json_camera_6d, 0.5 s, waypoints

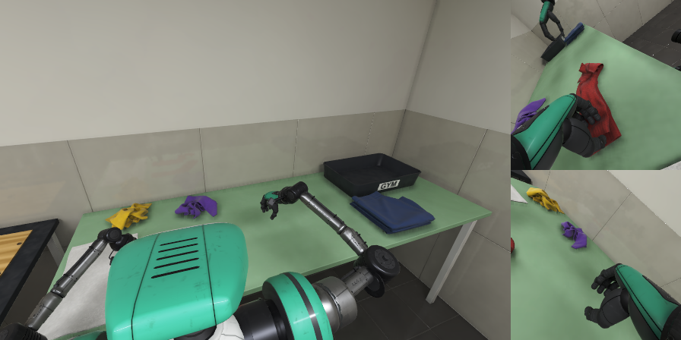R 57 186 1023, -11 82 56, -57 -52 64, 34, tips 15 22 125, 21 72 125, 4 71 125, -13 72 122, -28 74 109. L -386 380 915, 1 89 46, -92 19 -34, 28, tips 15 -25 124, 21 -68 125, 4 -69 126, -13 -69 122, -28 -71 109. Base. Camera 774, 1 -89 -45
{"right": {"position": [0.057, 0.186, 1.023], "rotation": [-0.817, 0.246, -0.521, -0.565, -0.516, 0.643], "gripper": 0.034, "thumb": [0.015, 0.022, 0.125], "index": [0.021, 0.072, 0.125], "middle": [0.004, 0.071, 0.125], "ring": [-0.013, 0.072, 0.122], "little": [-0.028, 0.074, 0.109]}, "left": {"position": [-0.386, 0.380, 0.915], "rotation": [0.393, 0.419, -0.818, -0.919, 0.192, -0.344], "gripper": 0.028, "thumb": [0.015, -0.025, 0.124], "index": [0.021, -0.068, 0.125], "middle": [0.004, -0.069, 0.126], "ring": [-0.013, -0.069, 0.122], "little": [-0.028, -0.071, 0.109]}, "base": [0.000, 0.000, 0.000]}

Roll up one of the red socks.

{"right": {"position": [0.056, 0.185, 1.023], "rotation": [-0.817, 0.246, -0.521, -0.565, -0.516, 0.643], "gripper": 0.034, "thumb": [0.015, 0.023, 0.125], "index": [0.021, 0.071, 0.126], "middle": [0.004, 0.072, 0.126], "ring": [-0.013, 0.071, 0.122], "little": [-0.028, 0.074, 0.109]}, "left": {"position": [-0.386, 0.387, 0.918], "rotation": [0.393, 0.419, -0.819, -0.919, 0.192, -0.343], "gripper": 0.028, "thumb": [0.015, -0.025, 0.124], "index": [0.021, -0.068, 0.125], "middle": [0.004, -0.069, 0.126], "ring": [-0.013, -0.069, 0.122], "little": [-0.028, -0.071, 0.109]}, "base": [0.000, 0.000, 0.000]}
